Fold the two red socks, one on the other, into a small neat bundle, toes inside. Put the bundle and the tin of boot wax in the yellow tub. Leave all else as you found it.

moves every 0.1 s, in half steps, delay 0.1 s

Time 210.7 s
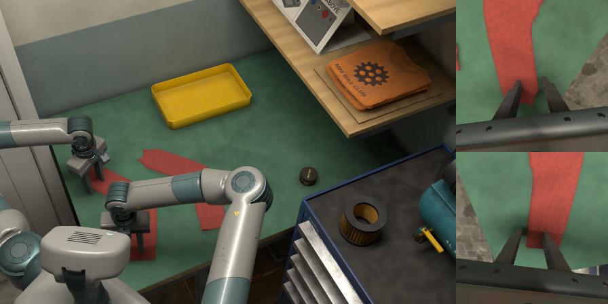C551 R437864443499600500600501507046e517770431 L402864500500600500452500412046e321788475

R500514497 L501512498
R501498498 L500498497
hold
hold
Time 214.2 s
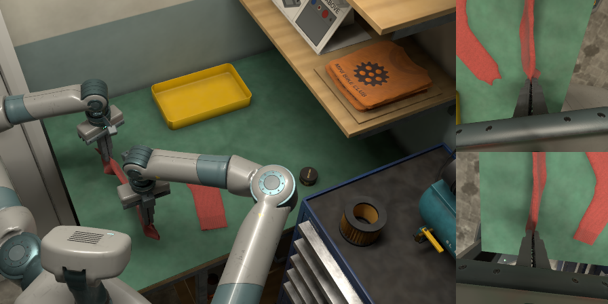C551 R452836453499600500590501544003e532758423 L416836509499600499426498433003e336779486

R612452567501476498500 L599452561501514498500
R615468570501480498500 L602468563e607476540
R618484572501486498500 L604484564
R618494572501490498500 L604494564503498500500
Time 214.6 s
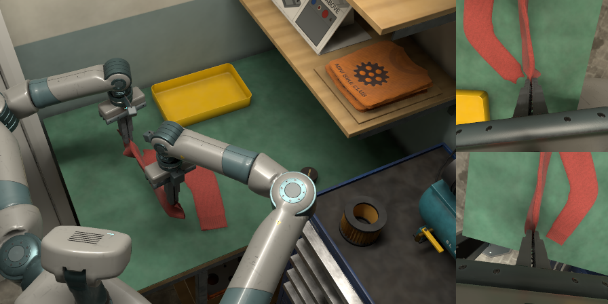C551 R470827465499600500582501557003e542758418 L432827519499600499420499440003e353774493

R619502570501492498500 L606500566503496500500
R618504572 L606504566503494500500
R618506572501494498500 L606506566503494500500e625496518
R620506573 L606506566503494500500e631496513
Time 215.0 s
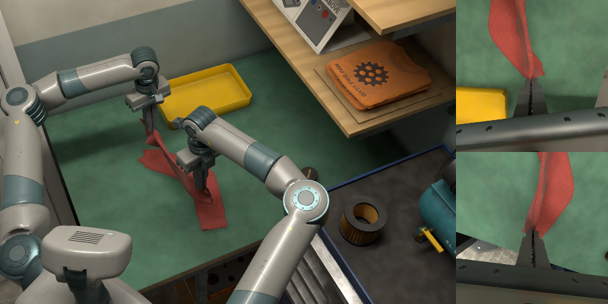C551 R489827477499600499579501562003e548761415 L449827530499600498421498439003e372772498

R619506570501494498500 L606504566503494500500e640494507
R619504570501494498500 L606504566503494500500
R618504569501494498500 L603506566503494500500
R602504560 L588506556
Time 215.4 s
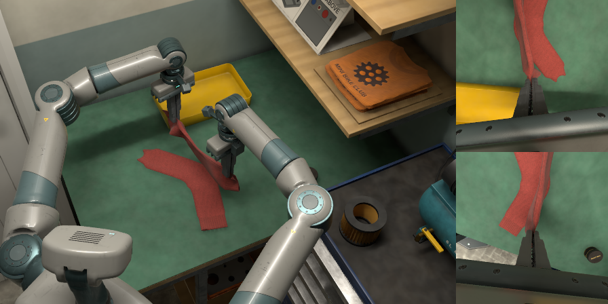C551 R509828489499600499577501564003e551765415 L466828541499600498423498436003e394771500

R578504546503496500500 L567504543503496500500
R546500528 L541502525
hold
R506496502 L504498501
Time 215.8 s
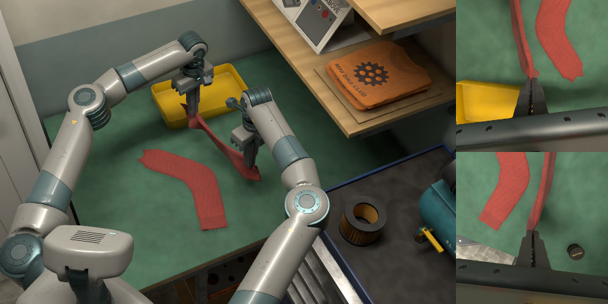C551 R523829498499600499575502566003e549768417 L479829550499600499425498434003e413772498

hold
hold
hold
hold
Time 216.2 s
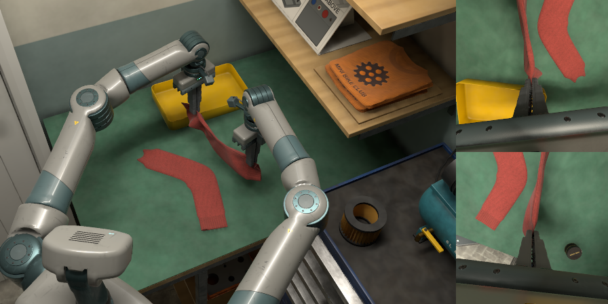C551 R524829499499600500575501566003e549768417 L480829550499600499425499434003e414772497

hold
hold
hold
hold
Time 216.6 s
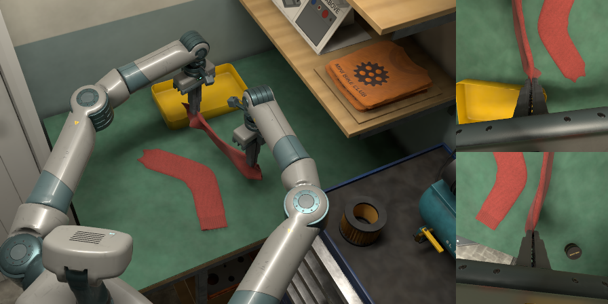C551 R524829499499600500575500566003e549767417 L480829550499600499425499434003e414772497

hold
hold
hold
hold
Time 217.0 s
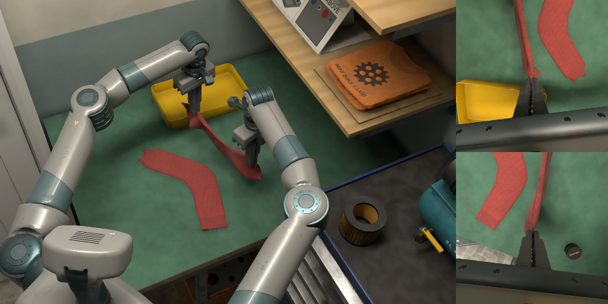C551 R524829499499600500575500566003e549767417 L480829550499600499425499434003e414772497

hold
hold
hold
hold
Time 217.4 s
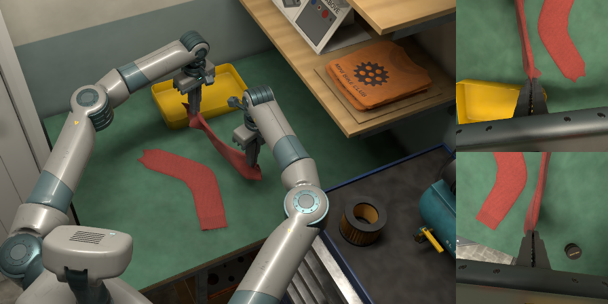C551 R524829499499600500575500566003e549767417 L480829550499600499425499434003e414772497

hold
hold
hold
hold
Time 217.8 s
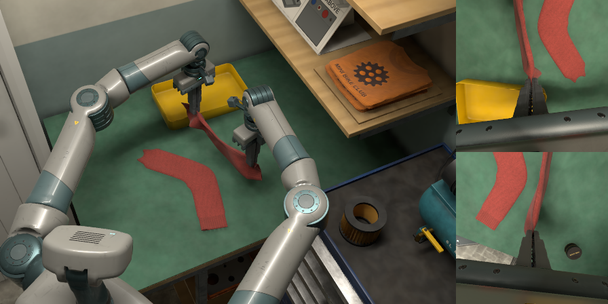C551 R524829499499600500575500566003e549768417 L480829550499600499425499434003e414772497

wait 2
R488510486500506500500 L490510486500496500500
R474524474500512500500 L479524475500492500500
R459542458500520500500 L463542462501486498500
R447554450500524500500 L452552454501482498500e415526516
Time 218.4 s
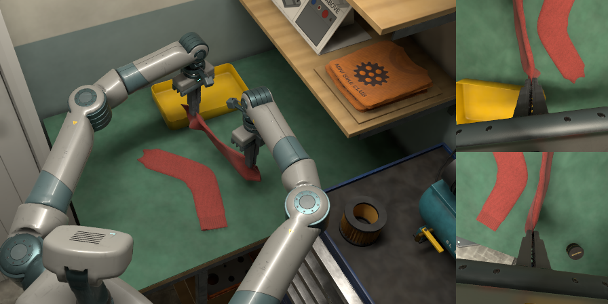C551 R523830497499600500577500564003e550768416 L479831549499600500426499433003e411773498

R440560443500528500500 L447558447501478498500
R437562440500528500500 L445560446498478499500
R438560439500530500500 L445558446498476499500
R439558441499528502500e508522499 L444558448498476499500
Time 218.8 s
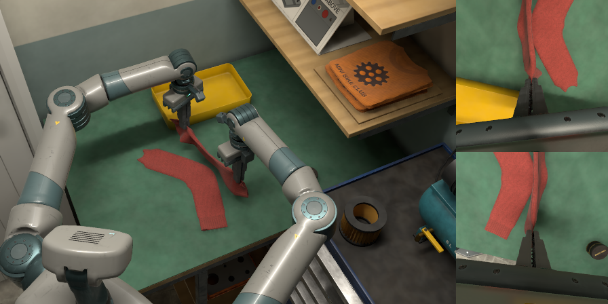C551 R514840489500600500585500552003e554771414 L471840542500600501434501425003e396777500

R443554445499528502500e504518501 L446552449500476500500
R446550449499526502500 L444548450500478500500
R446546452500524500500 L446546452499478502500
R446546452500522500500 L446546452497478500500
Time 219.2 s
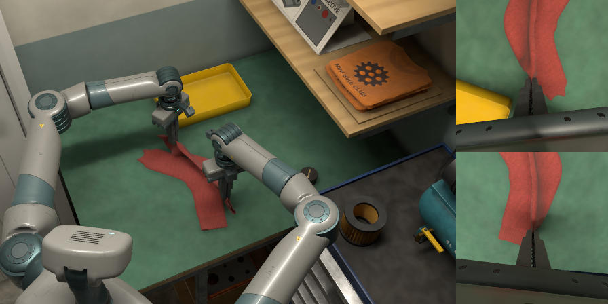C551 R504849481500600500593500538003e556774413 L462849534500600501444501417003e382781501

R445544453500522500500 L448544453497476500500
R447542454499522502500 L447542454500478500500e443520491
R455536460499520502500 L455536460500480500500e454512492
R464528467499516502500 L464526467500484500500
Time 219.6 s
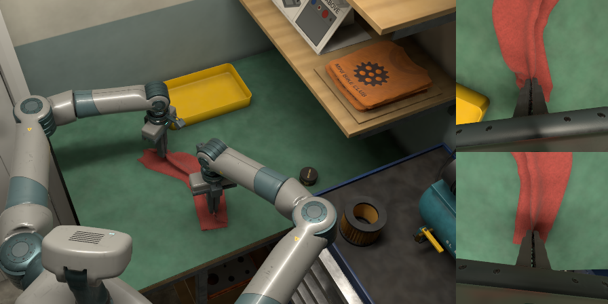C551 R495857473501600500597499526003e555777414 L453857526500600500456500410003e372785499

R478516479 L480514480
hold
L496500495
hold
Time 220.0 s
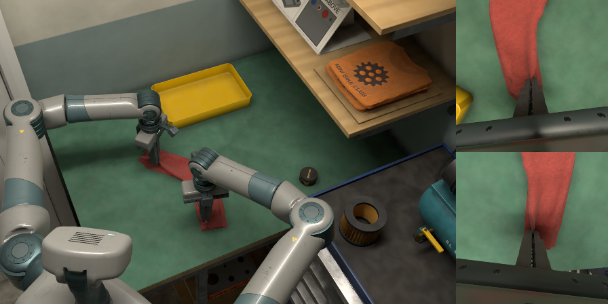C551 R490861469500600499598500519003e554779415 L448861522500600500462500408003e367786498

hold
hold
R495496497500500500509 L499496492500500500510
R489494495503500500525 L497494488500500500525
R480482493 L493482478
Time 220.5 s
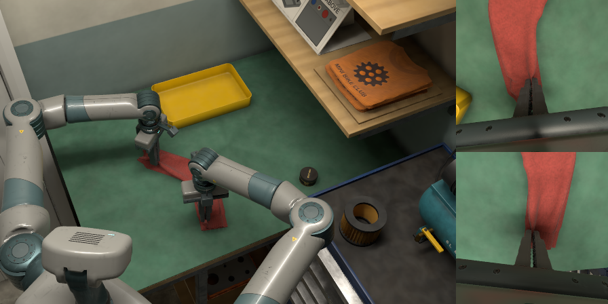C551 R490861469500600499598500519012e554779415 L448861522500600500462500408011e366786498

R474466491503500500506 L490466476500498500506
R474440489 L487444476500484500500
R483420483 L486430482500468500511
R510410463 L486438495498446499500
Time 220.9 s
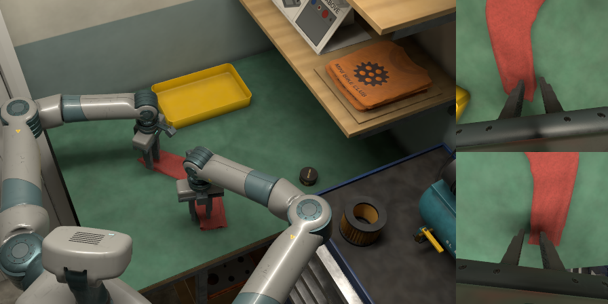C551 R486857468500600501598500519034e552776416 L446857519500600500464500407034e364785498

R538410443 L490458507498430499508
R563420429500498500500e564448438 L492480519497418498500e497492498
R570430427e566454432 L493492524497412498508e498494499
R567436430 L492498529497408498500
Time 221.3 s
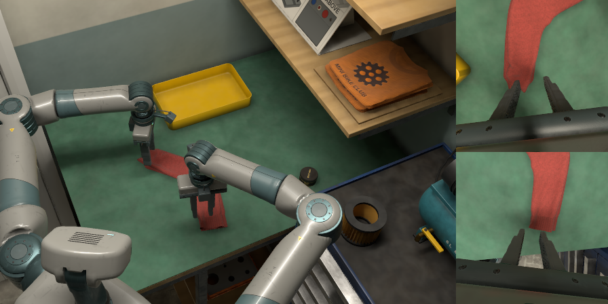C551 R490842461500600501598500519034e558767410 L444849520501600499498499400053e362782497

R564440430497498500500 L489500529497406498507
R562442434 L491502530497406498500
R565442433497498500500 L492502529497408498508
R565442433 L492502529496408499500e506498502
